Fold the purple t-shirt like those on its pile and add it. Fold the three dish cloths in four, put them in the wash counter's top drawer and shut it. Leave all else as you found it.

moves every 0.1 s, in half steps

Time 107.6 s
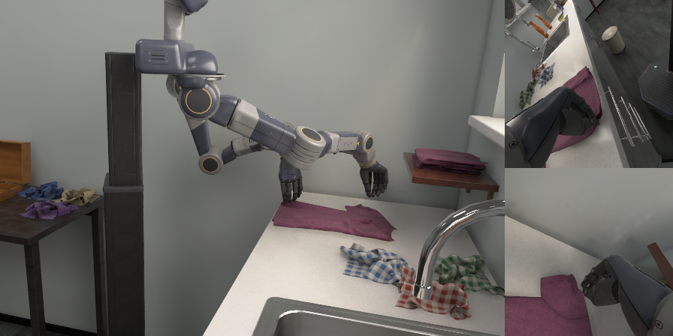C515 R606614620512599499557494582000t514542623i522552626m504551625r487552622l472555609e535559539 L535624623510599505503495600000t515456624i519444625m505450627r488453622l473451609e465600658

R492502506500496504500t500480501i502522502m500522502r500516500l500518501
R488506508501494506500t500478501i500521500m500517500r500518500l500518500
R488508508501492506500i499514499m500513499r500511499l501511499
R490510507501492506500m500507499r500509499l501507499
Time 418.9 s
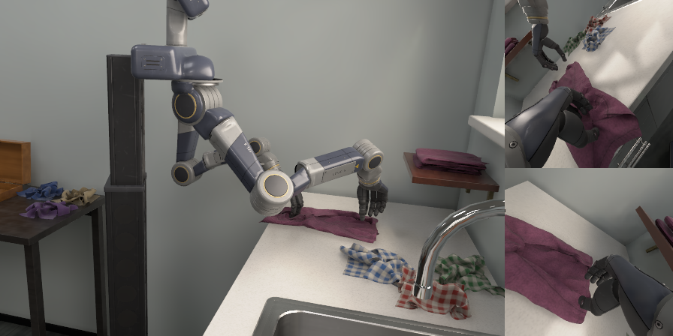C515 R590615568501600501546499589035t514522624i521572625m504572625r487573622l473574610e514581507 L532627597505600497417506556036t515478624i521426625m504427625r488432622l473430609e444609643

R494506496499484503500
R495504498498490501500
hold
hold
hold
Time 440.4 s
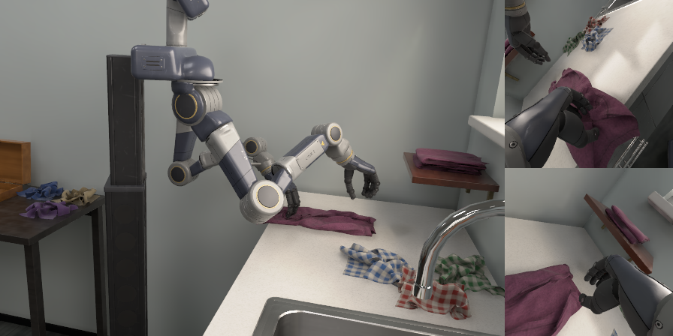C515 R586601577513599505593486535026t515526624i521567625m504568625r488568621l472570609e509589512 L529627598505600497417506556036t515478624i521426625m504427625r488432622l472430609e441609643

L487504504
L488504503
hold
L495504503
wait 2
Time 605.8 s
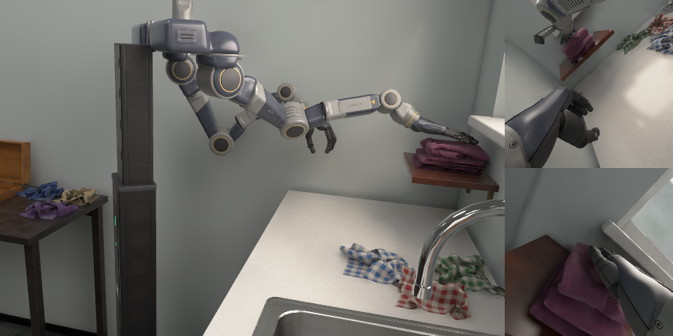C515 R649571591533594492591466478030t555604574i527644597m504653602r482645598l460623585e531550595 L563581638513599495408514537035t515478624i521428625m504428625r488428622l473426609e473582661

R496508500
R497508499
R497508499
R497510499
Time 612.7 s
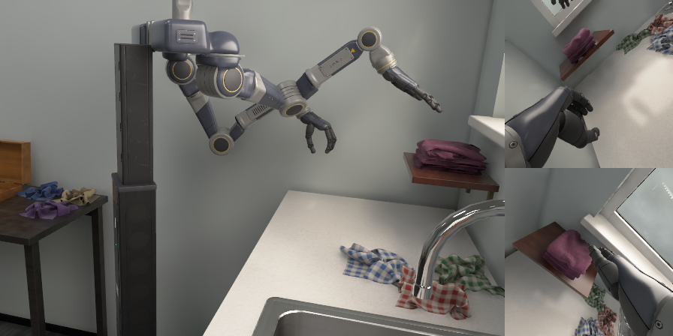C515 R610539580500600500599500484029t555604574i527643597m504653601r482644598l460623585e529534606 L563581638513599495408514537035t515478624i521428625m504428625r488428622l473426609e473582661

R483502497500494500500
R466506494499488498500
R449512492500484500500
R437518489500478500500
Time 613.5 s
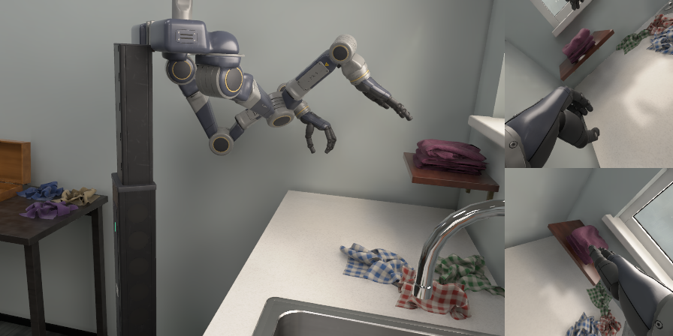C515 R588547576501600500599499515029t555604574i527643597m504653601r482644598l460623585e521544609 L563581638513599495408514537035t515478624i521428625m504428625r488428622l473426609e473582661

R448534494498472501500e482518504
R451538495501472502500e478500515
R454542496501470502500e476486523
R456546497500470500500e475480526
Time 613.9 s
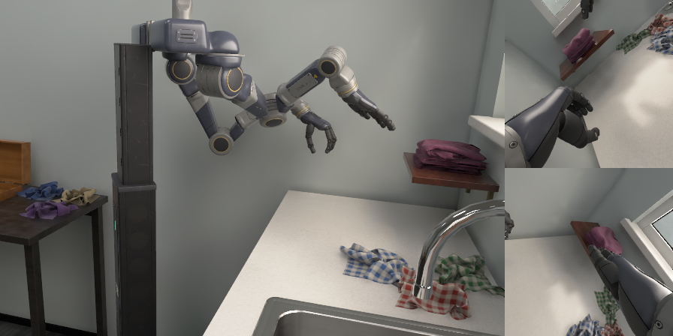C515 R578556575501600500593499537029t555604574i527643597m504653601r482644598l460623585e516545612 L563581638513599495408514537035t515478624i521428625m504428625r488428622l473426609e473582661

R459550498500472500500e479490517
R462552499500472500500e485506505
R465556497498470501500e487504506
R472556498498472501500e489504505
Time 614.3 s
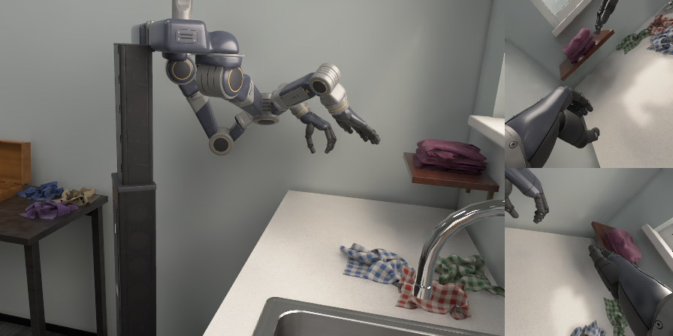C515 R571569575501600500583500556029t555604574i527643597m504653601r482644598l460623585e512545615 L563581638513599495408514537035t515478624i521428625m504428625r488428622l473426609e473582661

R478550500500476500500e492514497
R483538502500482500500
R489524501501490502500
R494512501501494502500
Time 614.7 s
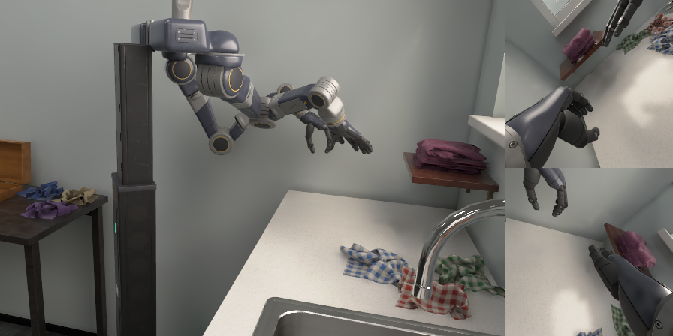C515 R568576575500600500576500565029t555604574i527643597m504653601r482644598l460623585e510548614 L563581638513599495408514537035t515478624i521428625m504428625r488428622l473426609e473582661

R497504499500498500500
hold
R497498499
hold
Rt506497502i500498502m500499501
Rt521476515i498488512m500491509r501497503l500500501
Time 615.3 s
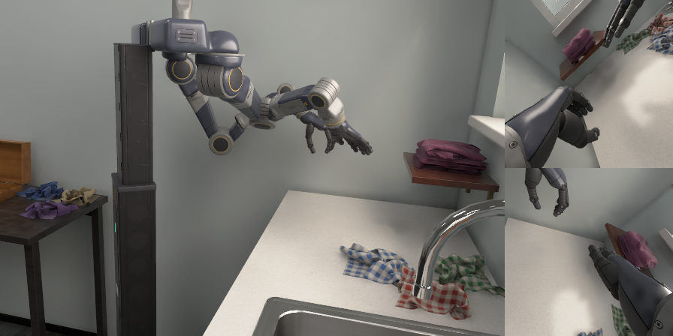C515 R568576575500600500575500566030t557603574i527643598m504653602r482644598l460623585e510548614 L563581638513599495408514537035t515478624i521428625m504428625r488428622l473426609e473582661

Rt519447534i496478520m500479517r502488511l502498503
Rt491421545i495470521m500462520r504476518l506492509
Rt447411535i497479513m500467513r504471518l510485514
Rt443436516i498485507m500477506r503480511l509485513
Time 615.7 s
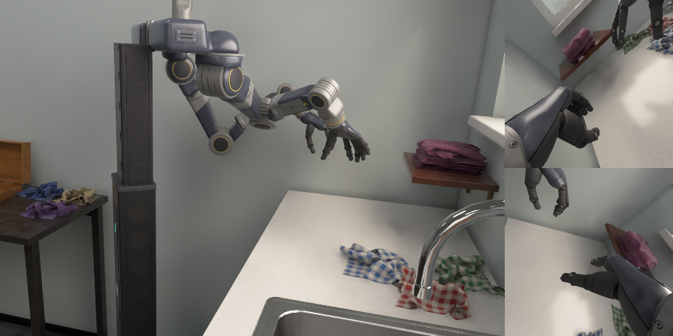C515 R568576575500600500575500566075t556524623i522611622m504616623r486621616l466615594e510548614 L563581638513599495408514537035t515478624i521428625m504428625r488428622l473426609e473582661

Rt465465501m500490502r501486506l506488509
Rt489485497l502495503
Rt493495498l501499501
Rt494498499l501500500 B500499496
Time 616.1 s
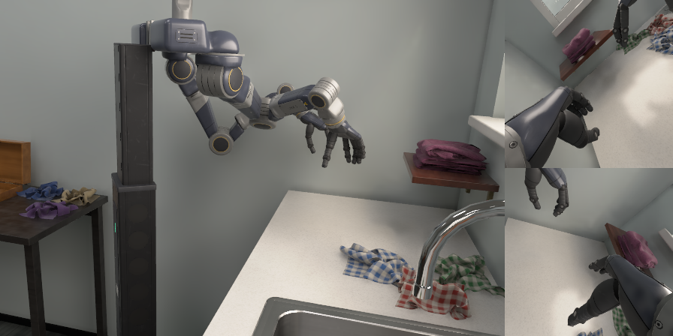C515 R568576575500600500575500566096t519488623i521603625m504606625r487607622l471604602e510548614 L563581638513599495408514537035t515478624i521428625m504428625r488428622l473426609e473582661

Rl501499501 B499497486
Rl501500500 B497495473
Rl500501500 B494493460
B493490450
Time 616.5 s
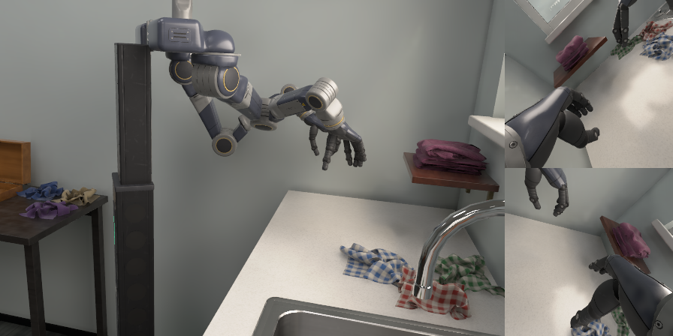C515 R566576564500600499580500560096t515488623i521603625m504606625r487607622l472604602e511548606 L566581627513599493411514543035t515478624i521428625m504428625r488428622l473426609e478582656

B492488441
B491487433
B490486428
B490486425
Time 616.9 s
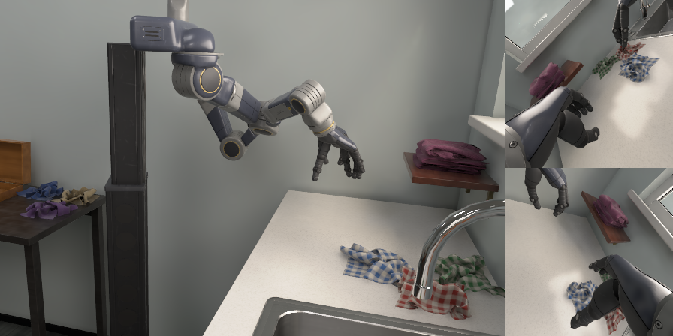C515 R556576532500600500590500543096t515488623i521603625m504606625r487607622l472605602e510548585 L568581594511599491421514560035t515478624i521428625m504428625r488428622l473426609e487582640

B489486425
B490486426
B491486431
B491488437
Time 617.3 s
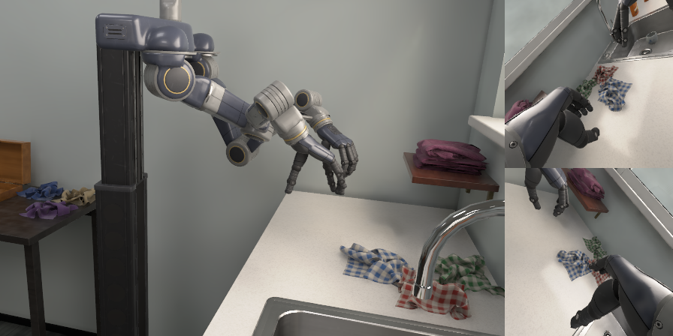C515 R537576500500600500598500522096t515488623i521603625m504606625r487607622l472605602e505548562 L563581558509599489437514576035t515478624i521428625m504428625r488428622l473426609e495582621

B492489445
B494491455
B496493467
B497496479
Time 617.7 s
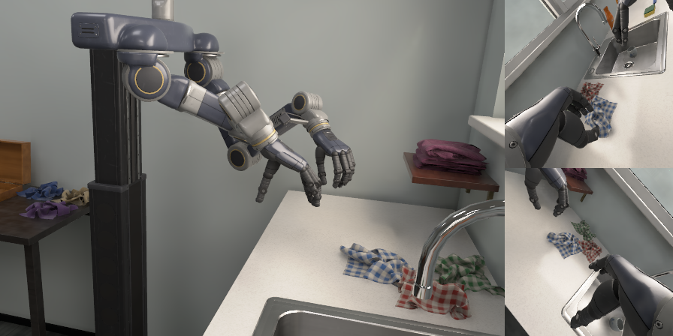C515 R521576482500600500600500508096t515488623i521603625m504606625r487607622l472605602e498548548 L555581535508599488448514584035t515478624i521428625m504428625r488428622l473426609e497582608

hold
hold
hold
hold
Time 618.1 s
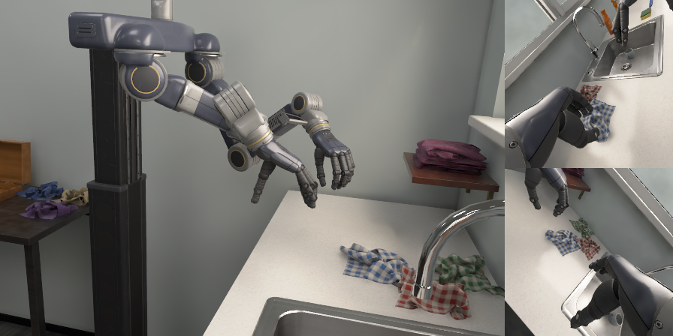C515 R520576481500600500600500506096t515488623i521603625m504606625r487607622l472605602e498548547 L555581534507599488449514585035t515478624i521428625m504428625r488428622l473426609e497582606

hold
hold
hold
hold
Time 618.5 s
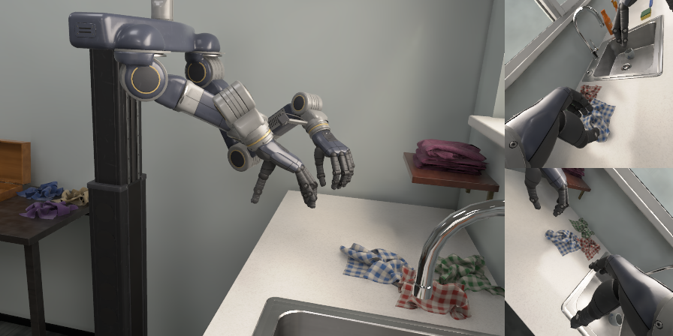C515 R520576481500600500600500506096t515488623i521604625m504606625r487607622l472605602e498548547 L554581534507599488449514585035t515478624i521428625m504428625r488428622l473426609e497582606

hold
hold
hold
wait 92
R499498498
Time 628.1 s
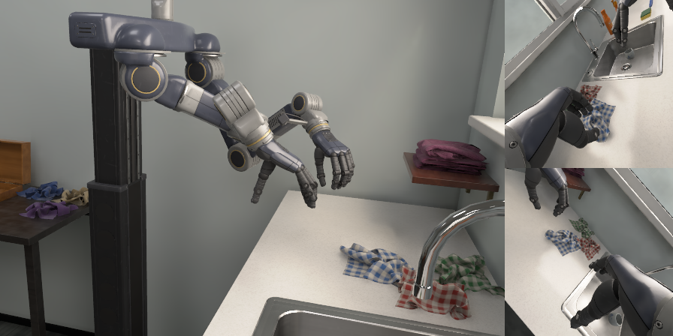C515 R520576481500600500600500506096t515488623i521604625m504606625r487607622l472605602e498548547 L554581534507599488449514585035t515478624i521428625m504428625r488428622l473426609e497582606

R500494491497504499500
R500490482495508498500e497514490
R502484472494510496500e498520479
R505480464493512495500e498522474
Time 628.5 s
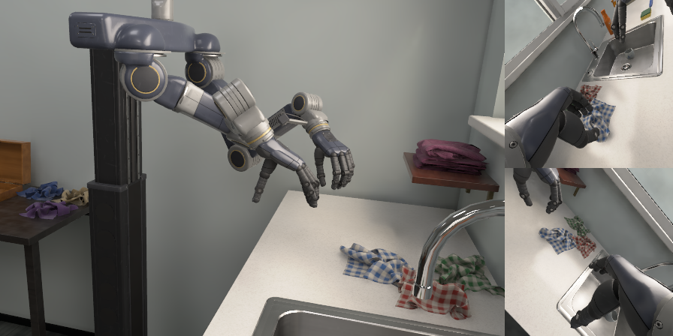C515 R521574477501600497600499501096t515488623i521604625m504606625r487607622l472605602e498550544 L554581534507599488449514585035t515478624i521428625m504428625r488428622l473426609e497582606

R507476459491514495500e497526470
R507472454488518495500e494532465
R508470454488518493500e490536462
R510466453487518491500e488538457
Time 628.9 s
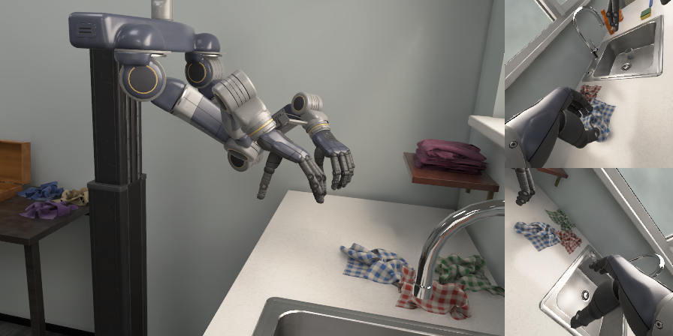C515 R523569467504599488599494489096t515488623i521604625m504606625r487607622l472605602e496557537 L554581534507599488449514585035t515478624i521428625m504428625r488428622l473426609e497582606

R513464454487518491500e483540452
R517466458488518490500e478542451
R524466466488514490500e475542450
R531466478488510488500e474540451
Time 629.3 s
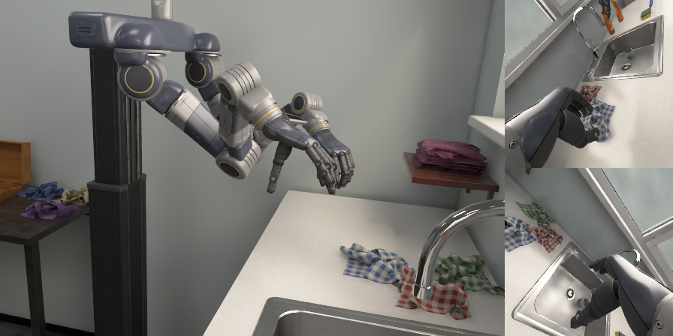C515 R527561457509597479596486478096t515488623i521604625m504606625r487607622l472605602e492565526 L554581534507599488449514585035t515478624i521428625m504428625r488428622l473426609e497582606

R541466489489504487500e473536453
R552468501489496487500e473528453
R561468515489490487500e474522457
R570468528489484487500e480518459
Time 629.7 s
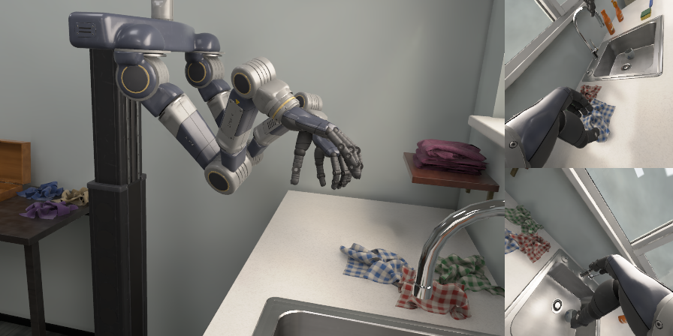C515 R539554456518594471595476481096t515488623i521604625m504606625r487607622l472605602e487572515 L554581534507599488449514585035t515478624i521428625m504428625r488428622l473426609e497582606

R577468543488478488500e484512459
R577474553488476490500e485508461
R576484563490474494500e487504460
R571496568491472495500e487502460
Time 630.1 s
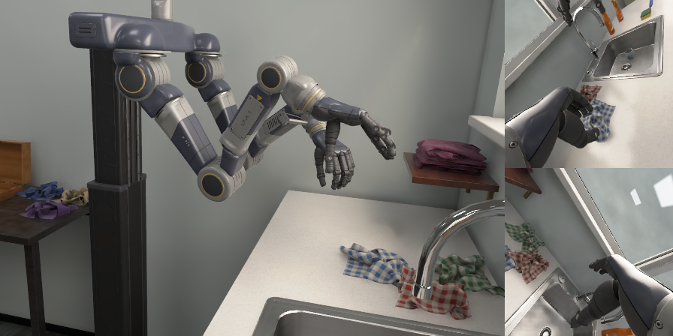C515 R557549467529590468595470499096t515488623i521604625m504606625r487607622l472605602e484573506 L554581534507599488449514585035t515478624i521428625m504428625r488428622l473426609e497582606

R564508571495472498500e486500462
R553520572498474501500e486500462
R544534572500476504500e486500462
R536546569501478506500e484500463
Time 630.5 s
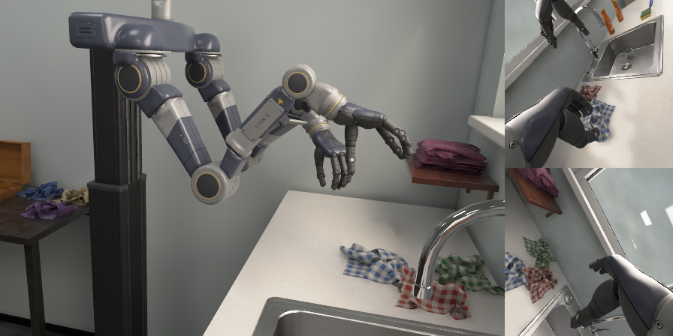C515 R570554482533590472594471519096t515488623i521604625m504606625r487607622l472605602e481573498 L554581534507599488449514585035t515478624i521428625m504428625r488428622l473426609e497582606

R529556564503482510500e483498466
R520564559503484512500e484498468
R510568553506484513500e484498468
R503570547507488514500e483496470
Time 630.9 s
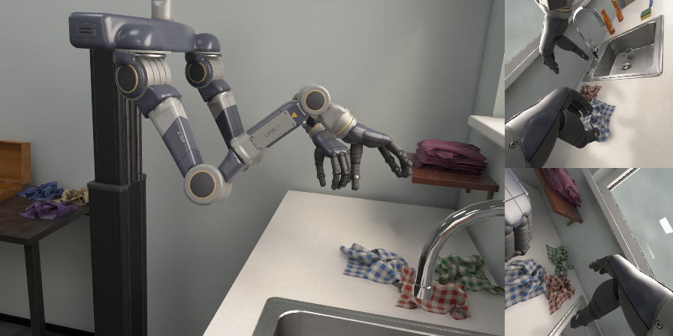C515 R575568495528593478593479530096t515488623i521604625m504606625r487607622l472605602e477573491 L554581534507599488449514585035t515478624i521428625m504428625r488428622l473426609e497582606

R499570538507490514500e485496474
R494570534506492513500e487496478
R489566528506494513500e488498479
R486560522504496513500e490496480
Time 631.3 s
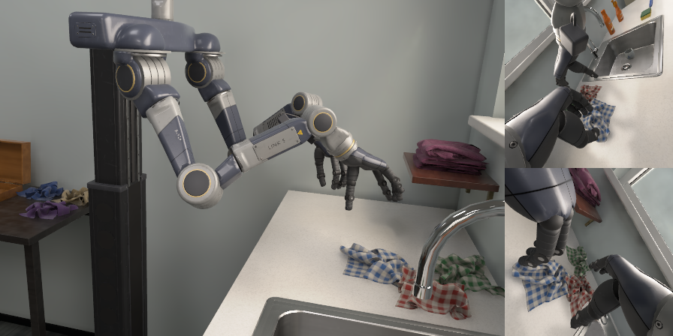C515 R574584503519597484593488535096t515488623i521604625m504606625r487607622l472605602e474573485 L554581534507599488449514585035t515478624i521428625m504428625r488428622l473426609e497582606

R486554518504498513500e492496484
R485546514505498511500e494496487
R487538511504500509500e493496490
R488530508504500507500e496496493
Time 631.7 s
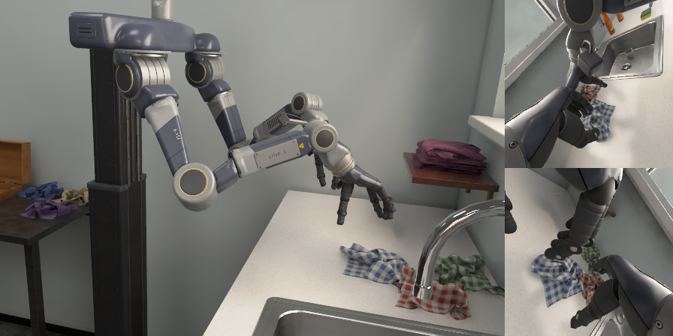C515 R571595506510599487593495535096t515488623i521604625m504606625r487607622l472605602e472572482 L554581534507599488449514585035t515478624i521428625m504428625r488428622l473426609e497582606

R491520504e497498495
R493510504501500502500e500500496
hold
R499498503
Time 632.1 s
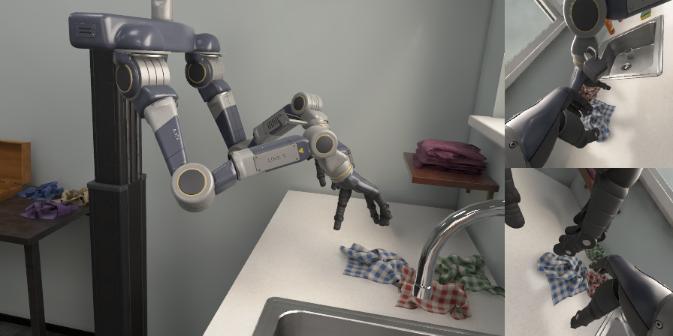C515 R569598506508599488593496535096t515488623i521604625m504606625r487607622l472605602e471572481 L554581534507599488449514585035t515478624i521428625m504428625r488428622l473426609e497582606

R499498503
hold
hold
R498500501t500508502i500497501m500497500r500496500l500498501 L503502505500504500500t500498500i500502500m500502499r500503500l500502500
R498502501t500517502i500488501m500488500r500488500l500491505 L512508510502508499500t500497500i500501500
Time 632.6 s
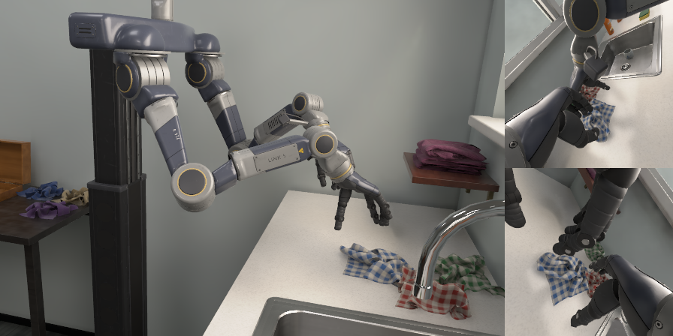C515 R570598506508599488593496535096t515492624i521602625m504604625r487604622l472603603e471572482 L555582534507599488451514586033t515477624i521429625m504429625r488429622l472427609e497582607

R496506502m500488500r500488500 L523520515503514501500t501489498i500505499m500503499
R496510502t500511500i500491499m500488500r500488500 L534530519505522502500t500498500i500501500m500500501
R498514501t500509499i500492499m500488500r500488500l501491503 L541536520505526502500t500492498i500504499m500502500
R498518501t500510500i500489500m500488500r500488500l501489503 L540540518505528502500t499505501i500499501m500500501
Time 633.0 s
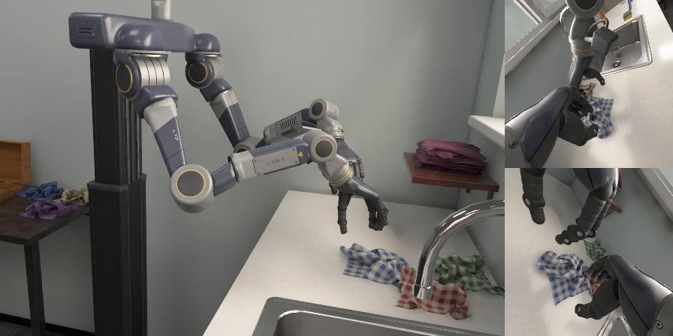C515 R569601506508599488593496535064t515509624i521587625m504587625r487587622l473591608e470573482 L563589538504600491466510594023t516469623i521433624m504431625r488431622l472428609e501580608

R496522502t500512500i500488500m500488500r500488500l500490502 L538542515507530501500
R496524502t500511500i500488500m500488500r500488500l500487500 L537544511506530499500
R498528501t500509500i500488500m500488500r500488500l500489500 L534546506506530499500
R498530501t500508500i500490500m500490500r500495500l500490500 L533548504507528501500
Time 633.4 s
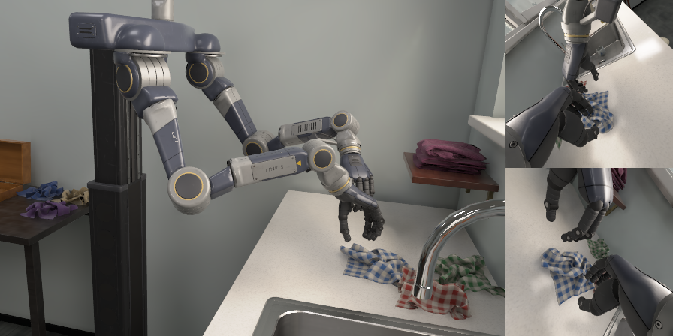C515 R569607506508599488593496535035t515521625i521572626m504572625r487572622l473576609e468575483 L571599540502600496488504599030t515475624i521431626m504431626r488431622l472428609e508574608

R498530501t501508498i500495499m500498499r500495500l500493500 L531548500507528501500
R498530501t500501500i500497500m500497500r500496500l500498500 L528548498504528500500
R496534502t500505499i500497500m500498500l500498500 L526550494503524496500
R496536502t501516496i500490498m500494499 L522552491500520491500
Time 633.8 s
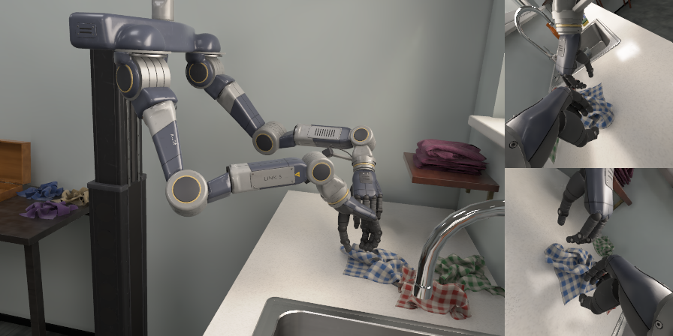C515 R569614506508599488593497535024t515528624i520566625m504568625r487568622l472571609e467577485 L578611539502600499508501600030t515475624i521431626m504431626r488431622l472428609e516566604

R496540502t500503500i500498500m500499500 L516550488497514488500
R497538504t500495501i501503500 L511546486496510487500
R498528501 L506534490497508490500
R498516501 L504520494497504495500
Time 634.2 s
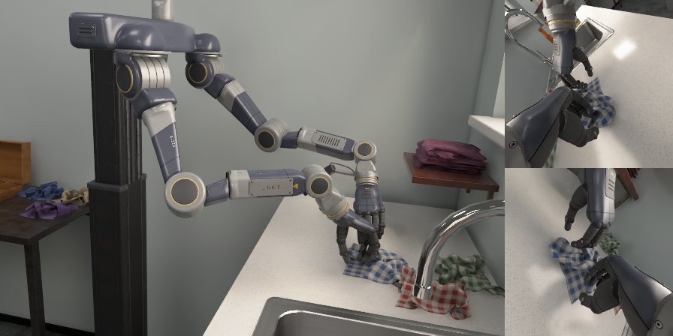C515 R569622506508599488593496535024t515527624i521567625m504567625r487568622l472570609e465579487 L581620536509600496516502599030t515475624i521431626m504431626r488431622l472428609e517563601

L501508497
hold
R498498501
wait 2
L496498502
hold
L494498501
